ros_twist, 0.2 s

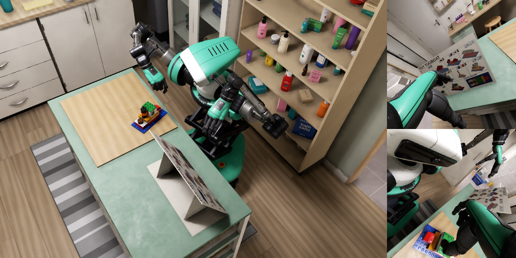R 374 -121 205, 0 -3 -100, -5 100 -3, 45, tips 15 6 121, 15 88 122, 6 44 74, -10 40 65, -21 39 58. L 420 275 276, 1 1 -100, -100 0 -1, 96, tips 15 12 123, 21 -106 124, 4 -106 125, -13 -107 122, -28 -104 102. Base. Camera 1204 820 1412, -48 -41 -78, -66 75 1

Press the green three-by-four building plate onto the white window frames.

right_twist: {linear: {x: -0.093, y: 0.029, z: 0.043}, angular: {x: 0.00, y: 0.00, z: 0.00}}
right_gripper: {position: 0.045}
right_thumb: {thumb_x: 0.000, thumb_y: 0.000, thumb_z: 0.000}
right_index: {index_x: 0.000, index_y: 0.000, index_z: 0.000}
right_middle: {middle_x: 0.000, middle_y: 0.000, middle_z: 0.000}
right_ring: {ring_x: 0.000, ring_y: 0.000, ring_z: 0.000}
right_little: {little_x: 0.000, little_y: 0.000, little_z: 0.000}
left_twist: {linear: {x: 0.000, y: 0.000, z: 0.000}, angular: {x: 0.00, y: 0.00, z: 0.00}}
left_gripper: {position: 0.096}
left_thumb: {thumb_x: 0.000, thumb_y: 0.000, thumb_z: 0.000}
left_index: {index_x: 0.000, index_y: 0.000, index_z: 0.000}
left_middle: {middle_x: 0.000, middle_y: 0.000, middle_z: 0.000}
left_ring: {ring_x: 0.000, ring_y: 0.000, ring_z: 0.000}
left_little: {little_x: 0.000, little_y: 0.000, little_z: 0.000}
cmd_vel: {linear: {x: 0.000, y: 0.000}, angular: {z: 0.00}}
